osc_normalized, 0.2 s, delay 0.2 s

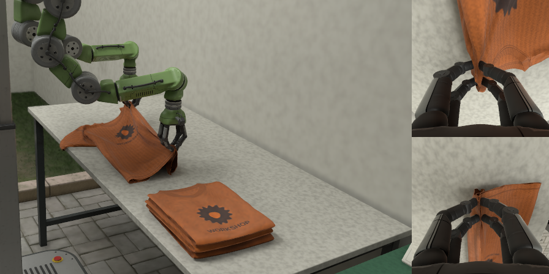R 451 -299 114, 2 0 -100, -100 7 -2, 1, tips 19 -11 146, 18 6 147, -18 8 147, -18 -8 147. L 540 268 106, 2 0 -100, -97 24 -2, 1, tips 18 1 146, 18 -16 146, -18 -10 148, -18 6 148. Base. Camera -411 -1777 775, 53 78 -34, 84 -54 8

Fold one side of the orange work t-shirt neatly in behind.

[-0.020, 0.004, 0.169, -0.001, -0.059, 0.011, 1.00, 0.000, 0.000, 0.000, 0.000, 0.000, 0.000, 0.000, 0.000, 0.000, 0.000, 0.000, 0.000, -0.069, 0.027, 0.144, -0.004, -0.041, 0.067, 1.00, 0.000, 0.000, 0.000, 0.000, 0.000, 0.000, 0.000, 0.000, 0.000, 0.000, 0.000, 0.000, 0.000, 0.000, 0.000]
